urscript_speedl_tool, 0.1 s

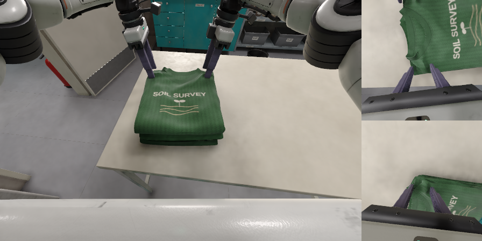R 111 330 492, -17 98 -4, 0 -4 -100, 56. L -121 329 489, 17 99 -3, 0 -3 -100, 56. Base. Head 0 55. Camera 1224, 0 82 58, 100 0 0

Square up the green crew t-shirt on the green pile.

speedl(in_tool([0.006, -0.023, 0.004, 0.00, 0.00, 0.00]), a=5) # right
rq_move(143) # right
speedl(in_tool([-0.005, -0.017, -0.004, 0.00, 0.00, 0.00]), a=5) # left
rq_move(143) # left
set_base([0.000, 0.000, 0.00])
set_head([0.00, 0.00])
